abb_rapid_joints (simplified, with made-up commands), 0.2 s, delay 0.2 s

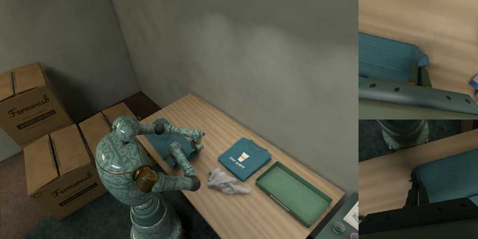R joints 57 17 -78 111 94 -117 123, 340 2 64, -1 11 -99, -5 99 11, 5. L joints 69 -2 -71 55 92 -117 -86, 534 14 63, -1 12 -99, 4 -99 -12, 6. Torso joints 344. Base. Camera -5 -960 1428, 31 68 -67, 84 -52 -14
T_ROB_R: MoveAbsJ [56.6,16.5,-78.3,110.8,93.6,-117.1,123.3], v10, fine, tool0;
T_ROB_R: g_MoveTo 5.1;
T_ROB_L: MoveAbsJ [69.4,-1.8,-71.1,55.3,92.1,-116.6,-86.0], v10, fine, tool0;
T_ROB_L: g_MoveTo 5.8;
Set_torso [344.3];
Set_base [0.0,0.0,0.0];

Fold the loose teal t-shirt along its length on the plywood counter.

T_ROB_R: MoveAbsJ [61.4,11.0,-79.5,108.8,98.6,-119.2,128.7], v150, fine, tool0;
T_ROB_R: g_MoveTo 6.0;
T_ROB_L: MoveAbsJ [70.5,4.6,-70.2,64.4,98.2,-122.8,-81.1], v200, fine, tool0;
T_ROB_L: g_MoveTo 6.3;
Set_base [0.0,0.1,0.0];
